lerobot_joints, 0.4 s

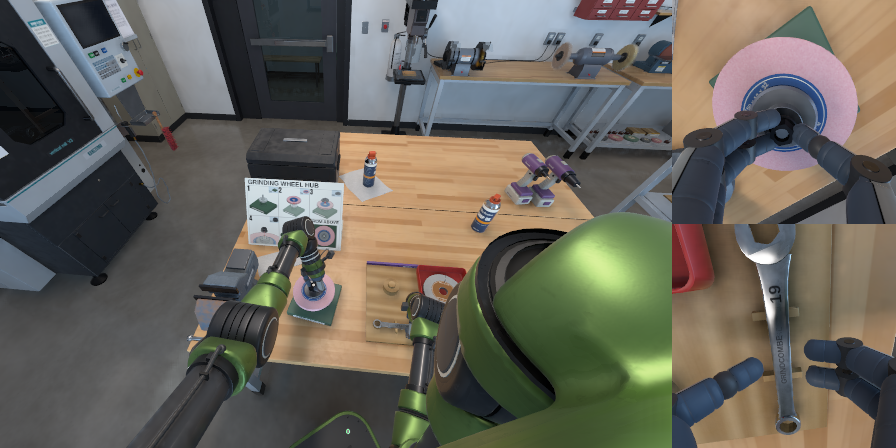R joints 49 -25 117 10 -57 162, 271 -421 964, -7 3 -100, -83 56 7, 31, tips 0 -24 130, 12 23 131, -12 24 131. L joints -39 51 30 27 -107 49, 525 -187 1044, 4 3 -100, -99 -14 -4, 10, tips 0 15 145, 12 -12 146, -12 -13 146. Torso joints 831. Base. Camera 103 -40 1836, 59 -33 -74, -49 -87 0
{"right_j1.pos": 48.9, "right_j2.pos": -24.8, "right_j3.pos": 117.1, "right_j4.pos": 9.6, "right_j5.pos": -57.5, "right_j6.pos": 162.3, "right_grip.pos": 25, "right_thumb_x.pos": 0.0, "right_thumb_y.pos": -24.5, "right_thumb_z.pos": 129.5, "right_index_x.pos": 11.5, "right_index_y.pos": 23.4, "right_index_z.pos": 130.9, "right_middle_x.pos": -11.5, "right_middle_y.pos": 23.7, "right_middle_z.pos": 130.7, "left_j1.pos": -38.7, "left_j2.pos": 50.6, "left_j3.pos": 30.1, "left_j4.pos": 26.9, "left_j5.pos": -107.2, "left_j6.pos": 49.0, "left_grip.pos": 8, "left_thumb_x.pos": 0.0, "left_thumb_y.pos": 14.9, "left_thumb_z.pos": 144.6, "left_index_x.pos": 11.5, "left_index_y.pos": -11.7, "left_index_z.pos": 146.1, "left_middle_x.pos": -11.5, "left_middle_y.pos": -12.7, "left_middle_z.pos": 146.3, "t1.pos": 830.5, "forward.pos": 0.0, "left.pos": 0.0, "turn_left.pos": 0.0}

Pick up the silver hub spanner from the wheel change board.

{"right_j1.pos": 49.4, "right_j2.pos": -24.6, "right_j3.pos": 112.4, "right_j4.pos": 10.6, "right_j5.pos": -52.4, "right_j6.pos": 161.1, "right_grip.pos": 24, "right_thumb_x.pos": 0.0, "right_thumb_y.pos": -24.2, "right_thumb_z.pos": 129.4, "right_index_x.pos": 11.5, "right_index_y.pos": 23.2, "right_index_z.pos": 131.0, "right_middle_x.pos": -11.5, "right_middle_y.pos": 24.4, "right_middle_z.pos": 130.8, "left_j1.pos": -36.8, "left_j2.pos": 37.7, "left_j3.pos": 54.1, "left_j4.pos": 37.2, "left_j5.pos": -92.9, "left_j6.pos": 89.5, "left_grip.pos": 14, "left_thumb_x.pos": 0.0, "left_thumb_y.pos": 19.4, "left_thumb_z.pos": 144.8, "left_index_x.pos": 11.5, "left_index_y.pos": -16.5, "left_index_z.pos": 146.2, "left_middle_x.pos": -11.5, "left_middle_y.pos": -17.2, "left_middle_z.pos": 146.3, "t1.pos": 830.5, "forward.pos": -0.1, "left.pos": 0.0, "turn_left.pos": 0.0}
